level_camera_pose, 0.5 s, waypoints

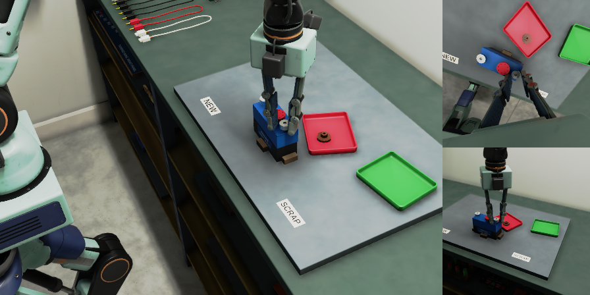R 65 647 784, 0 100 0, 89 0 -45, 26. Base. Camera 761, -5 67 74, 100 7 0
R516662446500600500589500455026 B500500500

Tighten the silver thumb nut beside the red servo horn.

R517662446500600500600500506026
